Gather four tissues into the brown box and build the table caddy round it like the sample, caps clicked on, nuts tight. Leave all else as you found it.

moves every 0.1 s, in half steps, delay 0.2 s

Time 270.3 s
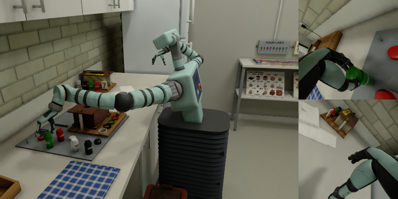C522 R518612712500600500405500530081t513490603i518589604m503590605e599608725 L378640488501600498572501570030t513482605i520440605m506440606e469603493

Lt500498499
hold
hold
hold
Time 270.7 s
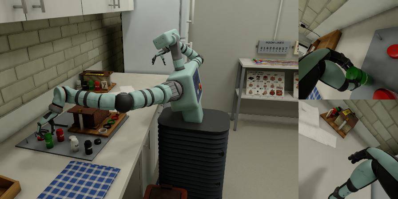C522 R518612712500600500405500530081t513490603i518589604m503590605e599608725 L378641488501600498572501570030t513482605i520440605m506440606e469603493

L503502499t501491498i499504499m499504498
L502506501499500502500t502481495i499509498m499509497
L502508501t503471490i498514496m499514495
L503510499t503468487i498516495m500515494
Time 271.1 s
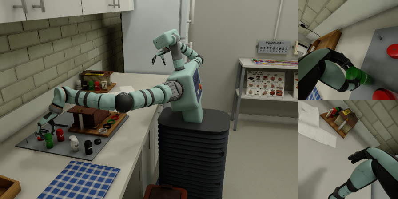C522 R518612712500600500405500530081t513490603i518589604m503590605e599608725 L378642488500600497572502570028t513481604i520441605m505440605e469604493

L503514499t503469488
L501518498t503471490i498514496m500514495
Lt502474491m500513496
Lt502477492i498511497m500511496
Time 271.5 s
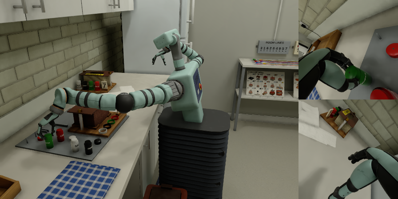C522 R518612712500600500405500530081t513490603i518589604m503590605e599608725 L378642488499600497572503570026t513479604i520441605m505441604e469604493

L501510498t501482495i499509498m500509498
L501502498t501485497i499507499m500507499
L499496497t501487497i499506499m500507499
L501488498t500490498i499505499m500505499
L503482499t500496499i500501499m500502499
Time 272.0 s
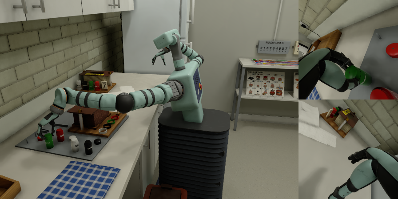C522 R518612712500600500405500530081t513490603i518589604m503590605e599608725 L378642488500600497572502570027t513480604i521441605m505441605e469604493

L503474499t500499500i500499500m500500499
L503472499t500500499m500499500
L503474502t500499500
L502484501
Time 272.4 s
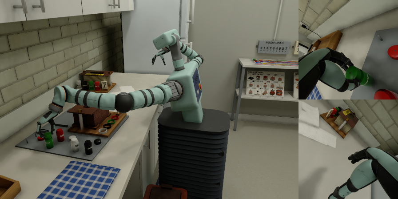C522 R518612712500600500405500530081t513490603i518589604m503590605e599608725 L378638487500600497572502570030t513481604i521439605m505439605e469603493

Lt500494499i499503499m500503499
Lt501486497i498507499m500507498
Lt502479494i498510498m500510496
Lt502481495m500509497
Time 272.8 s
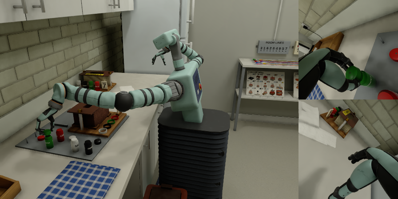C522 R518612712500600500405500530081t513490603i518589604m503590605e599608725 L378636488500600497572502570029t513481604i521440605m505439605e469602494

Lt501484495i499509498
Lt501487497i499507499m500506499
L504500500499500502500t500489498i499505499
L504508500t500491498m500505499
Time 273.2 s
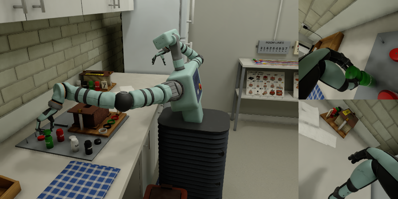C522 R518612712500600500405500530081t513490603i518589604m503590605e599608725 L378636488500600497572502570027t513480604i520440605m505440605e469602494

L504516500t500493499i499504500m500504499
L503518502t500495499i500503500m500503499
L502514501t500496499i500502499m500502499
L502508501t500497499i500501499
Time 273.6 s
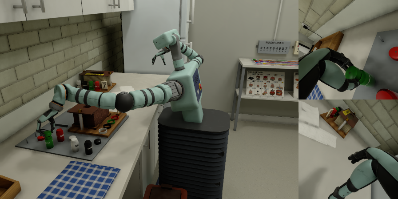C522 R518612712500600500405500530081t513490603i518589604m503590605e599608725 L379639488499600497572503570028t513480604i520440606m505440605e470603493

L503502499t500497500m500501500
Lt500495500i499502500m500502500
Lt501490499i499504500m500505499
Lt501485497i499507499m500507498
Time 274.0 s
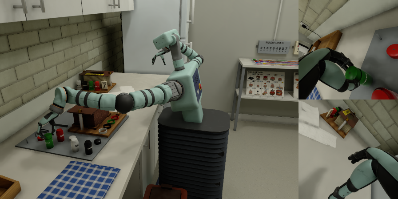C522 R518612712500600500405500530081t513490603i518589604m503590605e599608725 L378641488499600497572503570029t512481604i521440605m505439605e470604492

L502498501t501491497i499505499m500505498
L500500500498500496500t500494498i500503499m500504499
L501500498496500495500t500497500i500502500m500502500
Lt500499500i500499500m500500501
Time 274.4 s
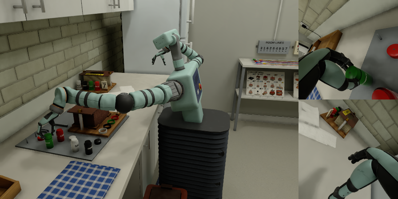C522 R518612712500600500405500530081t513490603i518589604m503590605e599608725 L378641488500600497572503570028t513480604i520440605m505440605e469604493

Lt500500501m500499500
L503498499t500501500i500498500m500498500
Lt500502500i500498500m500497499
Lt500502500i500497500m500497500
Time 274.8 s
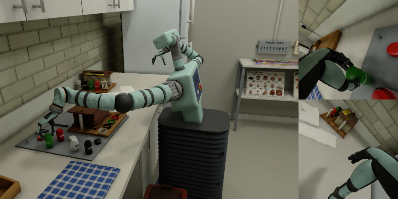C522 R518612712500600500405500530081t513490603i518589604m503590605e599608725 L378642488502600495572502570031t512482605i521438605m505438606e469604493

Lt500505500i500496500m500496500
Lm500498500
hold
hold
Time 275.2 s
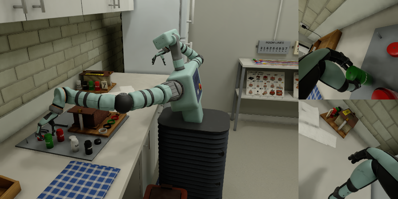C522 R518612712500600500405500530081t513490603i518589604m503590605e599608725 L378642488502600495572502570039t512486605i521435605m505434606e469604493

L503488499503500502500i499500500
L503472499508500502500
L503468499510500503500t500493500i500506500m500506500
Lt500487500i500511500m500512500
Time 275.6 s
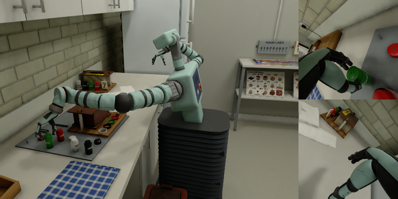C522 R518612712500600500405500530081t513490603i518589604m503590605e599608725 L378639488501600498572501570041t512487605i520434605m505434605e469603493

Lt500487500i500512500m500512500
Lt500493500i500507500m500506500
Lt501487496i499507498m500506497
Lt500497500i500502500m500503500
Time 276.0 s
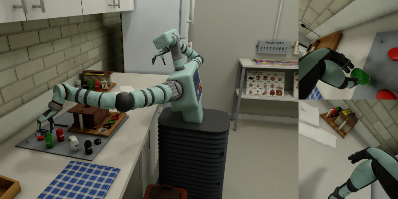C522 R518612712500600500405500530081t513490603i518589604m503590605e599608725 L378638488500600500572500570017t512475605i520446605m505446606e469603493

L503496499t501493498i500504499m500504499
Lt503480491i499510497m500510496
Lt500501500i500501500m501500500
Lt501491496i499504498m500505498
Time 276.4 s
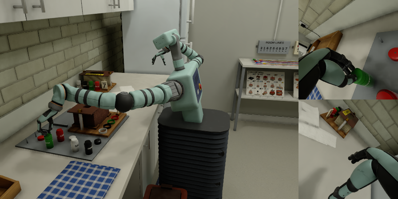C522 R518612712500600500405500530081t513490603i518589604m503590605e599608725 L378638487500600500572500570000t514464602i520452604m505452603e469603493

L502500501t499510504i500498502m500496503
L502506501t500498500i500501500m499501500
L503510499t499509503i501498501m500497502
L503512499
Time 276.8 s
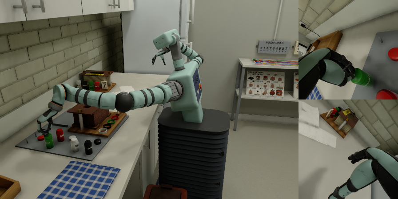C522 R518612712500600500405500530081t513490603i518589604m503590605e599608725 L378638488500600500572500570000t513465603i519452605m505452604e469603493

L503518499501500498500i501497501
L500524500t499507502m500497501
L500528500t499508502i500497502
Lt499509502i500497502
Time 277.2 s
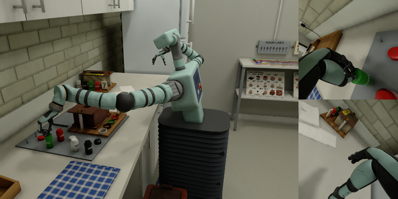C522 R518612712500600500405500530081t513490603i518589604m503590605e599608725 L378639488499600500571501570002t513466603i520452604m505452604e469604493

L499520497t499510502i500496502m500497502
L499512497t499509502
L499502497t499506501
L499494497t500498500i501497501
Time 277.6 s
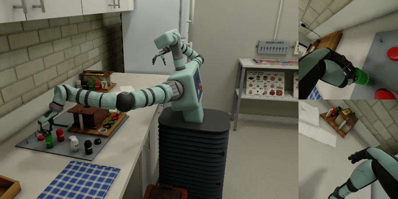C522 R518613712500600500405500530081t513490603i518589604m503590605e599608725 L378639488499600500572501570011t512474605i519451605m505450605e469604493

L501490498t501502499i501490501m501491501
Lt501508499i501484500m501484500
L505492499t500514499i500485499m500480499
Lt500512500m500489499
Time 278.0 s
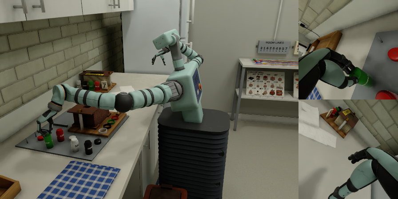C522 R517612712500600500405500530081t513490603i518589604m503590605e599608725 L378638488500600501572500570023t513477604i520442606m506442606e469603493

Lt500507500m499497499
Li500499500
hold
hold
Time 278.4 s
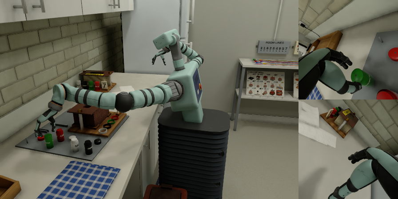C522 R518612712500600500405500530081t513490603i518589604m503590605e599608725 L378638487500600501572499570044t513488604i520432605m505432605e469603493

L502502501
L503512499
L503516499
L502514501
L502508501
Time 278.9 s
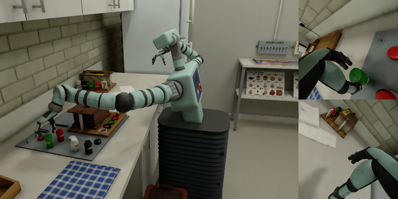C522 R518612712500600500405500530081t513490603i518589604m503590605e599608725 L378640487500600501572500570044t513488604i520433605m505432605e469604493

L503502499
hold
hold
Lt500495500i500505500m500504500
hold
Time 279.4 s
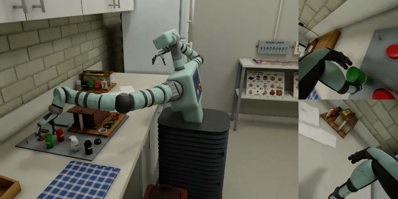C522 R518612712500600500405500530081t513490603i518589604m503590605e599608725 L378642488500600501572500570044t513488604i520433605m505432605e469604493

Lt500495500i500505500m500504500
Lt500496500i500504500m500504500
Lm500504501
Lt500496500i499503500m500501500
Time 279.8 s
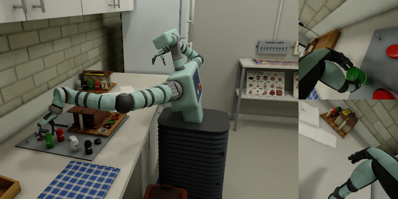C522 R518612712500600500405500530081t513490603i518589604m503590605e599608725 L378642487500600501572500570033t513483604i520438605m505437605e469604493

Lt502480494i499510497m500508497
Lt504465486i498518495m500515494
L503494499i498518494
L503486499t503472489i497518495
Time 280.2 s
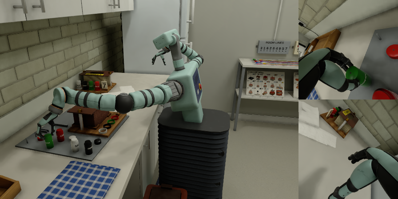C522 R518612712500600500405500530081t513490603i518589604m503590605e599608725 L378642487500600501572499570027t513479604i521440605m505440604e469604493

L503476502t502477493i498515497m500511497
L503466502t501483495i498511497m500508498
L503470499t501488497i498509498m500505499
L503484499t501492498i498507498m500503499
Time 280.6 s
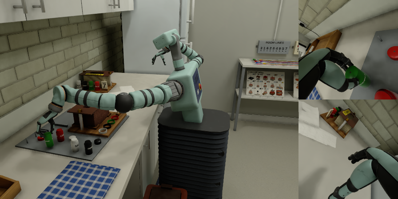C522 R518612712500600500405500530081t513490603i518589604m503590605e599608725 L378637488500600501572499570027t513479604i521440605m505440605e469603493

Lt501494499i499505499m500502500
Lt501496499i499504499m500501500
hold
hold
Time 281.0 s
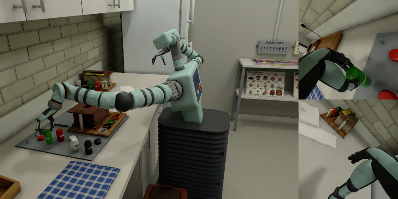C522 R518612712500600500405500530081t513490603i518589604m503590605e599608725 L378636487500600501572499570029t513481604i520440605m505440605e469602493

L503462499500516500500t501491498i499506499m500503499
L503426499500532500500t501486497i499509498m500506498
L504406500502536501500t501483496i499510498m500507498
L505398503501536503500t501483496i499510498
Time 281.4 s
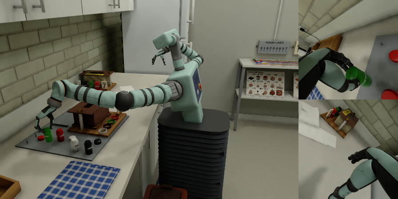C522 R518612712500600500405500530081t513490603i518589604m503590605e599608725 L378628487500600501580499561028t513481604i520440605m505441605e470600493

L512396507499536502500t501484496
L523402516500536500500t501487497i499508498m500505498e501464510
L545422533502536501500t501490498i499507499m500504499
L564442549502536501500t501492499i499506499m500502500
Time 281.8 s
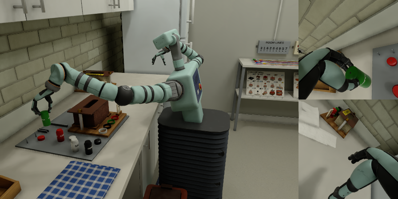C522 R518612712500600500405500530081t513490603i518589604m503590605e599608725 L380607489500600501593500536027t512480604i520440605m505441605e470593495

L576466556502536501500t501493499i499505499
L582486562502536501500t501495499i499504499m500501499
L585496565501536498500t501496499m501501499
L585500565502536497500t501497500i500503500m501500500
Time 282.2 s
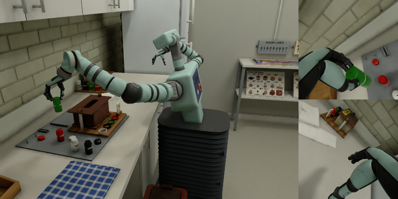C522 R518612712500600500405500530081t513490603i518589604m503590605e599608725 L396599502498600501600502509029t512481604i520440605m505440605e483589485

L585500565504536498500t501495499i500504499m500501500
L585500565503536499500t501490498i499506499m500503499
L585500565503538499500m500504499
L585498565504538498500i499506499
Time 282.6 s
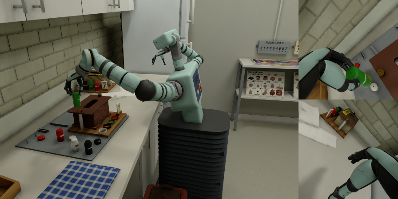C522 R518612712500600500405500530081t513490603i518589604m503590605e599608725 L414599516498600501598502481029t513481604i521440605m505440605e498583480

L583498564504536498500e542490492
L581504563504536498500t501492499
L579520560504536498500t501493499i499505499m500502500
L574540555501536498500t501494499
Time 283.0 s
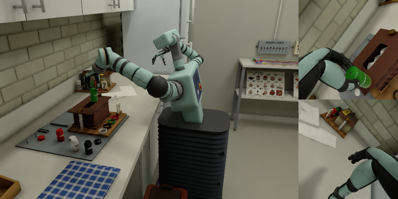C522 R518612712500600500405500530081t513490603i518589604m503590605e599608725 L432599531499600503589502455028t513481604i520440605m505440605e509579478

L556564542501538498500t501495499i499504499m500501500
L535586527504538498500t501496499
L516598512504536498500t501497500i500503500
L506598501501536498500
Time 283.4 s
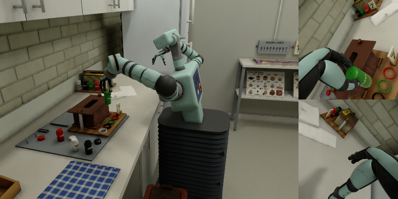C522 R518612712500600500405500530081t513490603i518589604m503590605e599608725 L443613540500600503573502431029t513482604i520440605m505440605e516579477

L503582499500536500500t501493499i499505499m500502499
L503558499502534501500t500494499i499504499m500501500
L503530499502522501500t500495499
Lt500496499i500503499m500499500
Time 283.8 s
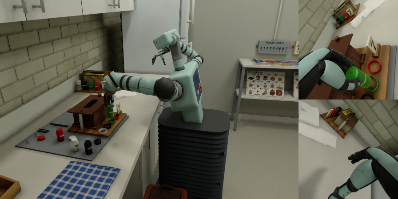C522 R518612712500600500405500530081t513490603i518589604m503590605e599608725 L444631541501600504552503414029t513482605i520440606m505440605e513582477

Lt500497500
Li500502500
Lt501495499i499504499m500502499
Lt501493498m500503499
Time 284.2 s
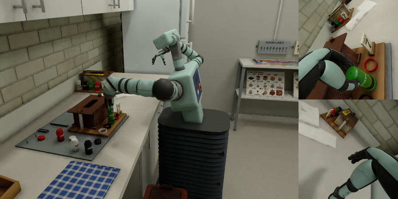C522 R518612712500600500405500530081t513490603i518589604m503590605e599608725 L444633541501600505549504413030t513482605i521440605m505439605e513582476

L501498498t501495499i499504499m500502500
Lt501494499
Lt501490498i499506499m500504499
L501496498t501487497i499508498m500505498
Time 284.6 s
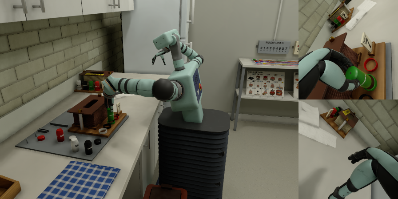C522 R518612712500600500405500530081t513490603i518589604m503590605e599608725 L444633541501600505549503413029t513482604i520440605m505440605e513582477

Li499507499
Lt501489498m500503499
Lt501490498
Lt501492499i499506499
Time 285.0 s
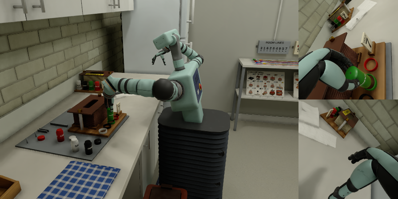C522 R518612712500600500405500530081t513490603i518589604m503590605e599608725 L444633540501600505549503413028t513481604i520440605m505441605e513582477

Lt501493499i499505499m500502500
L500498500500500496500t501494499i499504499m500501500
L499498502502500489500t501495499
L500500500502500492500t501497500i500503500m500501500
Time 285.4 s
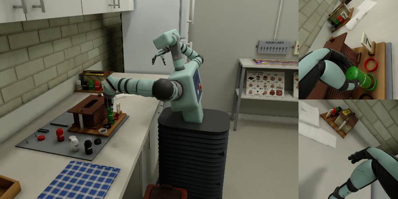C522 R518612712500600500405500530081t513490603i518589604m503590605e599608725 L444633541503600505549503413029t513481604i520440605m505440605e512582477

L501502498502500497500m501500500
L503506499
L503510499t500497499
L503510499m499500500
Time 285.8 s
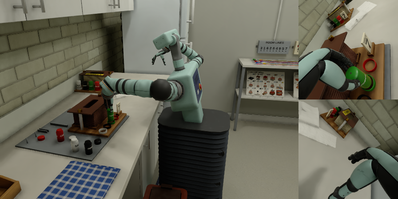C522 R518612712500600500405500530081t513490603i518589604m503590605e599608725 L444634541507600506549502413030t513482605i521440606m506440605e510583477

L503506499i499502499
L501506498t500498500
L501506498t501496500i499503499m500501500
Lt501492499i499505499m500502499
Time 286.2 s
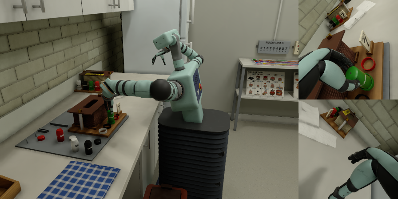C522 R518612712500600500405500530081t513490603i518589604m503590605e599608725 L444636541507600506549502413030t513482604i520440606m505440605e510583477

Lt501488498i499507499m500505499
Lt501489498m500504499
Lt501492498i500505499m500503499
L503498499t500495499i500504499m500501499
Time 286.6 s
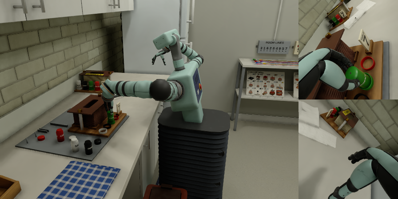C522 R518612712500600500405500530081t513490603i518589604m503590605e599608725 L444637541507600506549502413028t513481605i520440606m505441605e510583477

L503502499t500496499i500503499
L503506499499500502500t500497500m501500500
Lt501495499m500501500
Lt501492499i499504500m500502500
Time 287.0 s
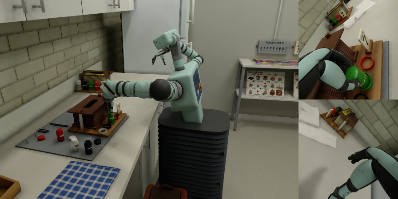C522 R518612712500600500405500530081t513490603i518589604m503590605e599608725 L444638541506600506549502413029t513482604i521441605m505440605e510583477

L500500500t501490498i499505499m500503499
hold
Lt501493499i499504499
Lt500497500i500501500m500501500
